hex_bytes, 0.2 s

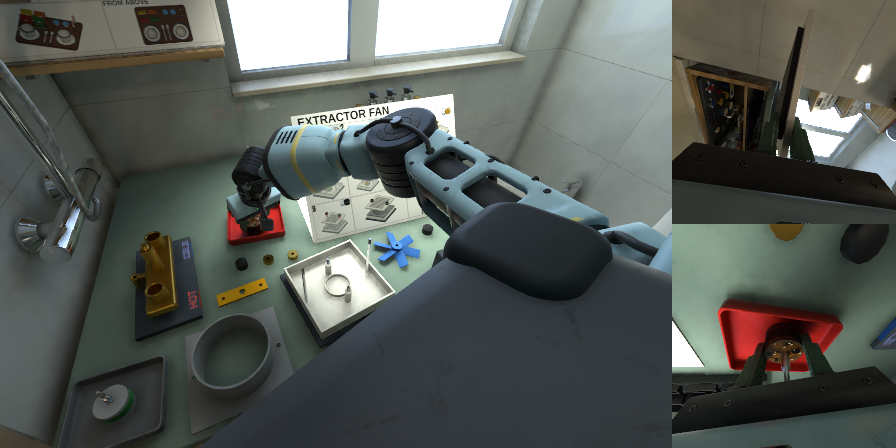R -208 528 567, -24 93 28, -77 0 -64, 47. L -418 533 -182, -16 0 99, -1 -100 0, 16. Base. Head -39 43. Camera 558, 0 69 73, 100 0 0

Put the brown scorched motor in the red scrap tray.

800800800800800800A9B800800800800800800FFF800800800800800
